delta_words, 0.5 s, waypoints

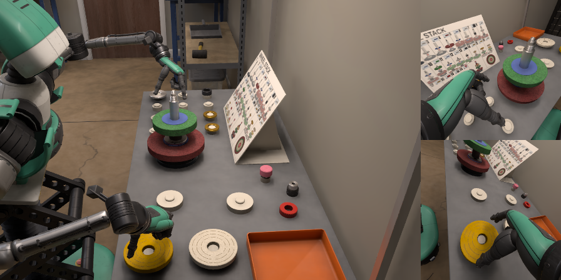R -152 716 683, -14 98 11, 58 0 82, 96, tips 15 -12 123, 23 105 125, 6 106 125, -10 40 66, -21 39 60. L -146 622 1310, -17 88 -44, -96 -4 28, 68, tips 15 9 124, 15 -104 124, 7 -44 74, -10 -40 66, -22 -39 60. Base. Camera 1574, 0 53 85, 100 0 0

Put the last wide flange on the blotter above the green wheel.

R right 0t501500500i500501500m500500500r500500500l500500500 L left 49 down 42 away 176 ccw 11 tipright 1 open 1t500500500i500500501m500500500r500500500l500500500 B500500500
